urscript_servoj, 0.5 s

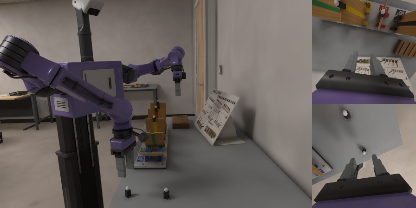R joints 120 42 38 114 84 63 29, 448 -205 107, 1 1 -100, 22 -98 -1, 49. L joints 162 86 34 128 60 124 -153, 371 339 297, 0 0 -100, -49 87 0, 38. Torso joints 818. Base. Camera 940 -719 472, -55 81 -19, 83 55 -5
servoj([2.0940, 0.7250, 0.6638, 1.9877, 1.4590, 1.0909, 0.5118]) # right
rq_move(123) # right
servoj([2.8325, 1.4942, 0.5868, 2.2411, 1.0444, 2.1635, -2.6637]) # left
rq_move(151) # left
set_torso([0.818])
set_base([0.000, 0.000, 0.0000])

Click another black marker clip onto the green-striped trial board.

servoj([1.9910, 0.6855, 0.6535, 1.9344, 1.4125, 1.0195, 1.0208]) # right
servoj([2.8344, 1.4979, 0.5865, 2.2431, 1.0405, 2.1675, -2.6656]) # left
set_base([0.000, 0.000, 0.0002])
